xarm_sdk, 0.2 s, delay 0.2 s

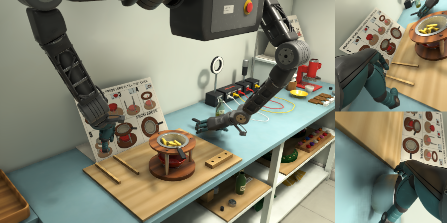R 153 -237 808, 56 -43 -70, 61 80 0, 96, tips 15 -29 113, 21 119 116, 4 120 117, -12 119 114. L 122 374 970, 0 0 -100, -70 71 0, 34, tips 15 -13 109, 15 -80 110, 6 -43 74, -10 -40 66. Base. Camera -708 892 1538, 66 -63 -41, -69 -73 2
right.set_servo_cartesian([152.9, -236.9, 807.9, -179.8, 45.3, 142.9])
right.set_gripper_position(850)
right.move_thumb(14.8, -28.9, 113.3)
right.move_index(21.2, 118.8, 116.3)
right.move_middle(3.7, 119.5, 117.2)
right.move_ring(-12.4, 119.2, 113.8)
left.set_servo_cartesian([122.1, 374.0, 970.0, -179.9, -0.1, -135.2])
left.set_gripper_position(300)
left.move_thumb(15.2, -13.0, 109.3)
left.move_index(15.4, -80.3, 110.5)
left.move_middle(6.1, -43.5, 73.9)
left.move_ring(-9.8, -40.4, 65.9)
base.move(0.0, 0.0, 0.0)

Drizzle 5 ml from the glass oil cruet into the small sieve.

right.set_servo_cartesian([150.3, -234.9, 813.8, -179.8, 45.3, 142.9])
right.move_thumb(15.1, -18.4, 120.2)
right.move_index(21.3, 107.0, 124.1)
right.move_middle(3.7, 107.7, 125.1)
right.move_ring(-12.4, 108.6, 120.6)
left.set_servo_cartesian([122.2, 374.0, 970.1, -179.9, -0.1, -135.2])
left.move_thumb(15.1, -12.8, 109.4)
left.move_index(15.3, -80.7, 110.6)
left.move_middle(6.1, -43.5, 74.0)
left.move_ring(-9.9, -41.1, 65.1)
